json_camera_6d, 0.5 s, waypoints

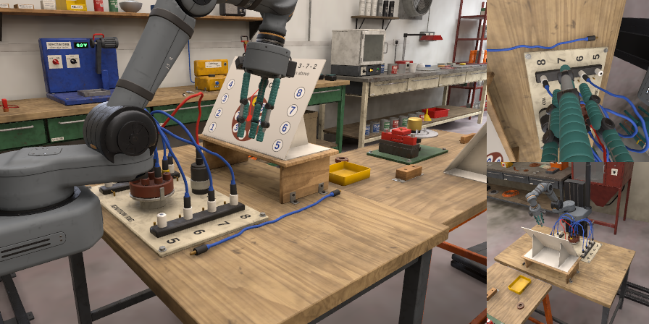R 19 -67 932, -20 97 14, -13 11 -98, 36. Base. Camera 446, -1 -96 -29
{"arm": {"position": [0.019, -0.067, 0.932], "rotation": [0.971, 0.214, -0.105, -0.131, 0.112, -0.985], "gripper": 0.036}, "base": [0.000, 0.000, 0.000]}

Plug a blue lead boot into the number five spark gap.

{"arm": {"position": [-0.047, 0.126, 0.897], "rotation": [0.803, 0.556, 0.215, 0.316, -0.092, -0.944], "gripper": 0.036}, "base": [0.000, 0.000, 0.000]}
